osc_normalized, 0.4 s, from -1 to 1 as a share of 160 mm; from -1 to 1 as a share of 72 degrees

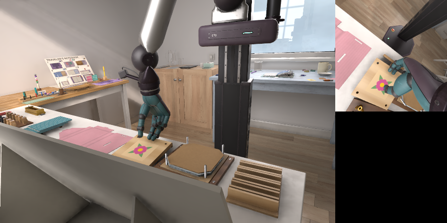R 481 -156 59, 52 -7 -85, -85 11 -52, 41, tips 15 19 125, 24 75 125, 6 74 125, -10 40 66, -21 39 60. Base. Camera 974 199 331, -83 -46 -31, -46 88 -6

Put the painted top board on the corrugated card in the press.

[0.249, -0.021, -0.027, 0.014, 0.119, 0.001, 0.16, 0.000, 0.000, 0.000, 0.002, -0.010, 0.002, 0.000, 0.000, 0.000, 0.000, 0.000, 0.000, 0.000, 0.000, 0.000, 0.000, 0.000, 0.000]
